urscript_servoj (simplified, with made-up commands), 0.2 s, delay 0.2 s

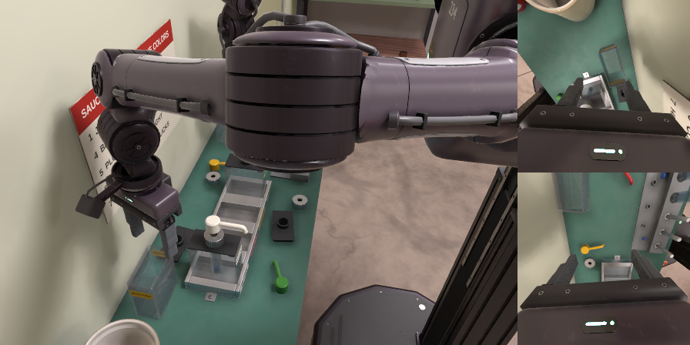R joints 107 37 -123 93 -67 13 48, 519 -216 905, 0 0 -100, -100 -10 0, 92. L joints 107 38 -121 85 -71 14 22, 547 248 921, 0 1 -100, 91 -41 0, 69. Torso joints 729. Base. Camera 285 657 1434, 16 -76 -63, -98 -21 0
right: servoj([1.8749, 0.6502, -2.1512, 1.6171, -1.1629, 0.2223, 0.8446])
right: rq_move(41)
left: servoj([1.8590, 0.6639, -2.1061, 1.4796, -1.2375, 0.2495, 0.3759])
left: rq_move(95)
set_torso([0.729])
set_base([0.000, 0.000, 0.0000])

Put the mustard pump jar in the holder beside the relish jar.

right: servoj([1.8348, 0.7253, -2.1849, 1.4200, -1.1643, 0.2553, 0.6860])
left: servoj([1.7633, 0.5983, -2.0928, 1.3518, -1.1936, 0.2379, 0.6909])
set_torso([0.728])
set_base([0.000, 0.000, -0.0001])
